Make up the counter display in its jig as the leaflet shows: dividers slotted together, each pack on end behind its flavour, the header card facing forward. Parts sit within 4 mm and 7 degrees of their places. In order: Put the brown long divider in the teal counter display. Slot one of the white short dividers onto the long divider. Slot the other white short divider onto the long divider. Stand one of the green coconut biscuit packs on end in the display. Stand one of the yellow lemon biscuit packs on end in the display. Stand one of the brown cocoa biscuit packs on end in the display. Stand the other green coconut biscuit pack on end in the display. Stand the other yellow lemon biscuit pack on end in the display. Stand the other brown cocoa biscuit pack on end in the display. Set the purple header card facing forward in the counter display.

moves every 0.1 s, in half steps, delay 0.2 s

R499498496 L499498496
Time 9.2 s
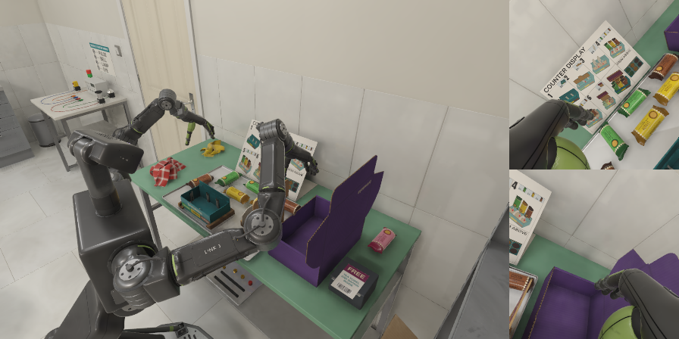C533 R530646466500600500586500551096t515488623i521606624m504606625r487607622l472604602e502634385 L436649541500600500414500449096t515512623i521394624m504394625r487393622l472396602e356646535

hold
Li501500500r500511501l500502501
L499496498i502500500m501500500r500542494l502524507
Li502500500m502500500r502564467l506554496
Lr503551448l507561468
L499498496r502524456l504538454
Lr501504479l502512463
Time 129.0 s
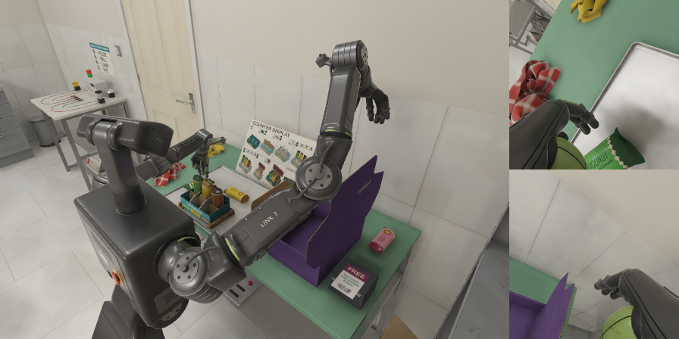C533 R571590445500600500582500558096t515488623i521606624m504606625r487607622l472604602e530592377 L429715570504593464548467419066t515494624i524413625m506413625r490459566l478461559e398657501

L504522488
L504512492
hold
hold
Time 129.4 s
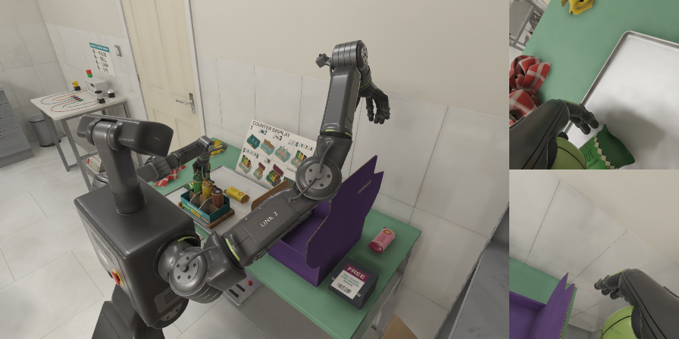C533 R571590445500600500582500558096t515488623i521606624m504606625r487607622l472604602e530592377 L430721568504593465548467419066t515494624i524413625m506413625r490459566l478461559e398660500

L499496496
hold
Lt500494500i500505500m500505500
hold
Lt500494500i500505500m500505500
Lt500495500i500505500m500505500
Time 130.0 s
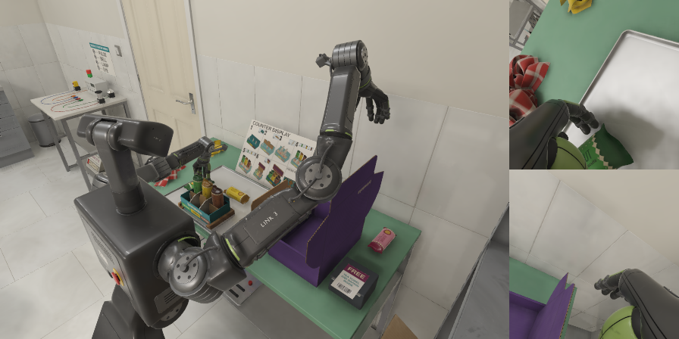C533 R571590445500600500582500558096t515488623i521606624m504606625r487607622l472604602e530592377 L430722568504593465548467419061t515491624i524415625m506415625r490459566l478461559e398660500

Lt500495500i500505500m500505500
Lt500501500i500505500m500501500
Lt500495500i500502500m500502500
Lt501483498i499506499m500507498r500500498l501500498
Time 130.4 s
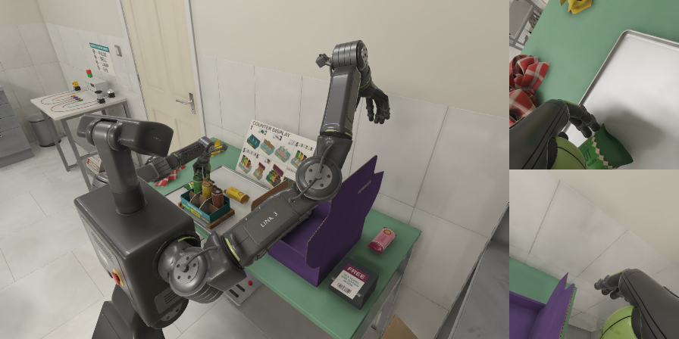C533 R571590445500600500582500558096t515488623i521606624m504606625r487607622l472604602e530592377 L430722568504593465548467419053t515488624i524420625m506420625r490459566l478461559e398660500

Lt502471495i499511498m500512497r500500497
Lt502470494i499513498m500513497l501500497
L499496496t502470493i499515498m500515497r500500497
L499488496r500500497l500500498
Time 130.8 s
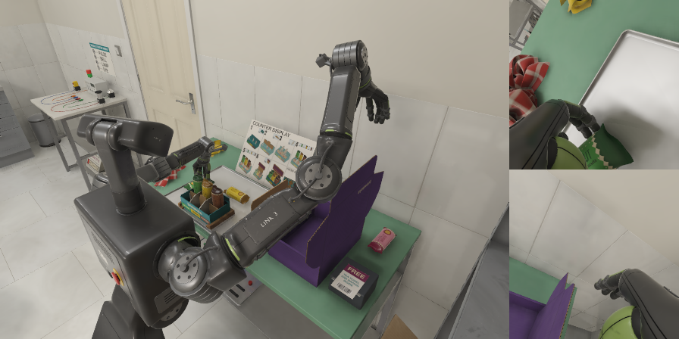C533 R571590445500600500582500558096t515488623i521606624m504606625r487607622l472604602e530592377 L430722568504593465548467419050t515486624i524421625m506421625r490459564l479460558e398660500

L499476496l500500498
L498456494499502498500m499515496r500500497l500499498
L495436491496502495500
L491418486491502486500r500499497l500499498
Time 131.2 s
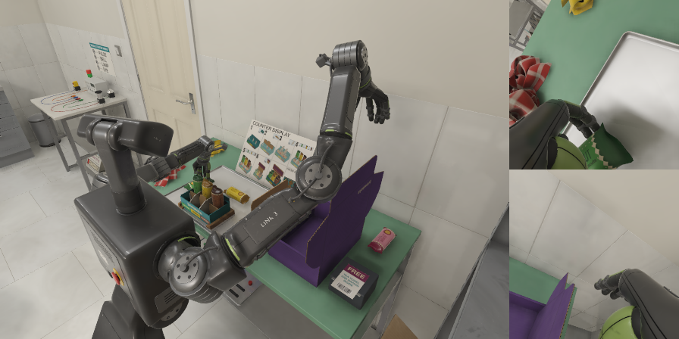C533 R571590446500600500582500558096t515488623i521606624m504606625r487607622l472604602e530592377 L430719568504593465548467419049t515485624i524421625m507420625r490460561l479460555e396659500

L487408479486504477500
L480402473483506470500
L478400467481504462500r499499498l500499498
L476404462481502456500
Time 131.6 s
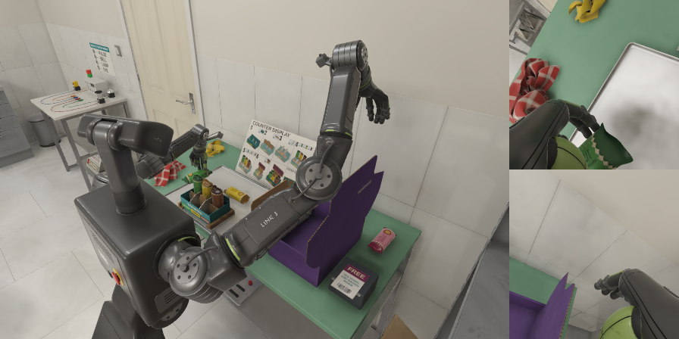C533 R571590445500600500582500558096t515488623i521606624m504606625r487607622l472604602e530592377 L428701565515589458541456420049t515485624i524421625m506421625r491459558l479459553e386656502

L476408460484500453500
L474412456489496449500
L474418454492492446500e413512473
L473430452498488446500
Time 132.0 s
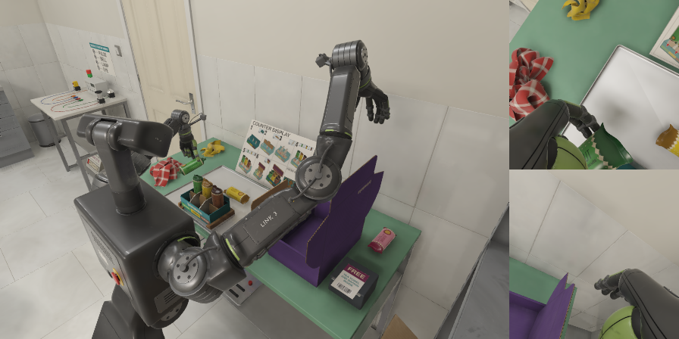C533 R571590445500600500582500558096t515488623i521606624m504606625r487607622l472604602e530592377 L424681557542575448522436426049t515485624i524421625m506421625r490458556l478458551e372655500

L476442453503486448500
L478454455510486454500
L481464458514486459500e441548444
L486472458517488463500
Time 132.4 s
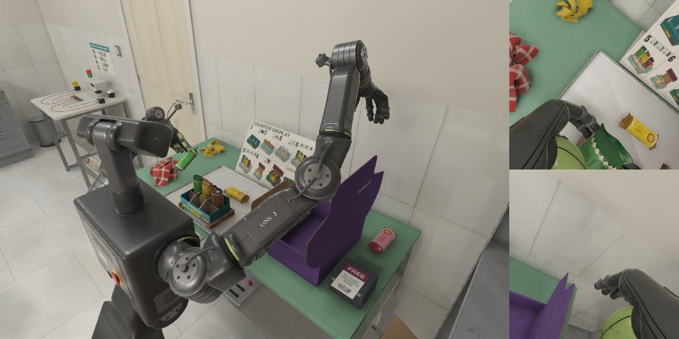C533 R570590445500600500582500558096t515488623i521606624m504606625r487607622l472604602e530592377 L420666548571553454503433426049t515485624i524421625m506421625r490458556l478458551e351660491

L484482453523486461500
L479488446530482458500
L477498438537480460500e507614392
L477508434543480464500e524610378
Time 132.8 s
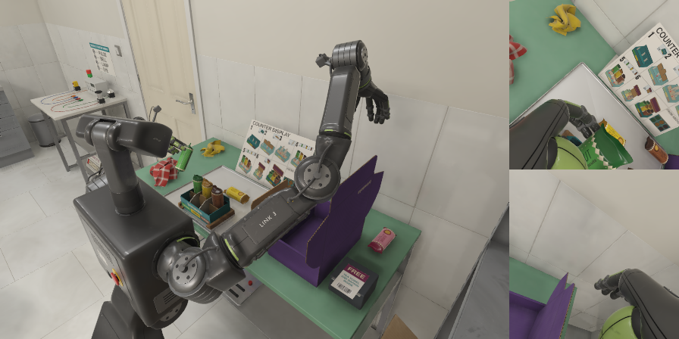C533 R571590445500600500582500558096t515488623i521606624m504606625r487607622l472604602e530592378 L418661539588536470493446416049t514485624i524421625m506421625r490458556l478458551e347680474

L480522429545482472500e545604364
L486532427547484478500
L494538439542486486500t504471493r500499500
L499540454533488491500
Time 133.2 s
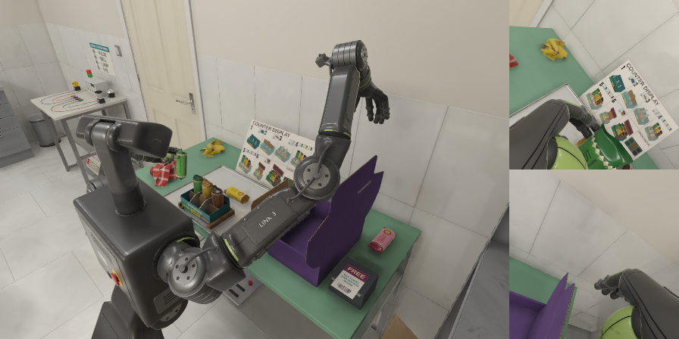C533 R570590445500600500582500558096t515488623i521606624m504606625r487607622l472604602e530592378 L413663526598519492497477403049t514485624i524421625m506421625r490458556l478458551e355702445

L504530473521494495500e532520432
L505520490509498497500e507504466
L504510499e496498489
L500502500500500500500
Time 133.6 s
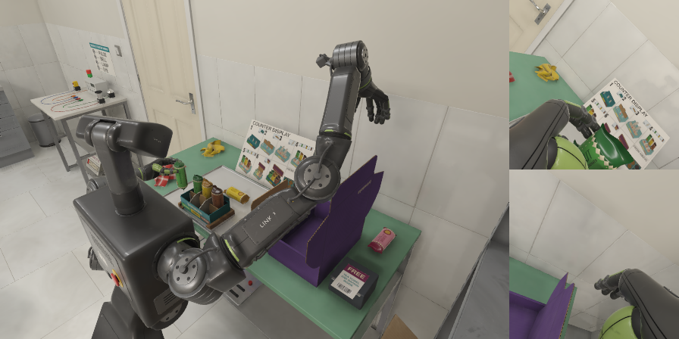C533 R571590445500600500582500558096t515488623i521606624m504606625r487607622l472604602e530592378 L413671518599514503503499400049t516485624i524421625m506421625r490457556l478458551e362708428

hold
hold
L499496496500496500500e496500493
L498496494502490499500e492498484
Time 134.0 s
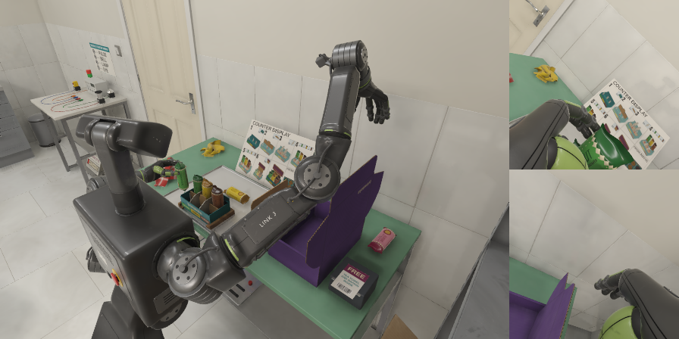C533 R571590445500600500582500558096t515488623i521606624m504606625r487607622l472604602e530592378 L413672518599513504504499400049t516485624i524421625m506421625r490457556l478458551e362707428

L499498492502484499500e492498469
L501498491502478499500e495498461
L501496489502474499500e502498457
L501496489504474499500e510500461
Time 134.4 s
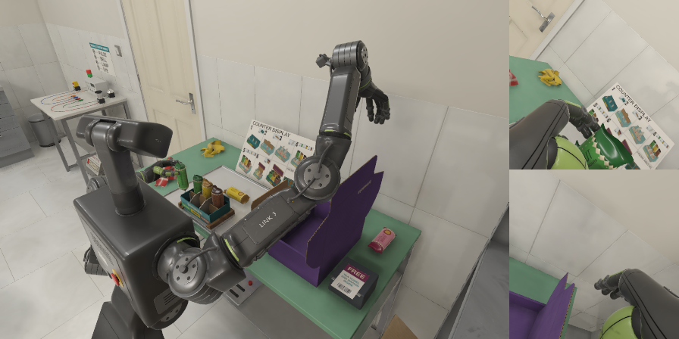C533 R571590445500600500582500558096t515488623i521606624m504606625r487607622l472604602e530592378 L413672518598513513513500401049t516485624i524421625m506421625r490457556l478458551e360707422

L499496492504480499500e511500471
L499496496502488499500e509500482
L499496498500494500500
Lt502470493
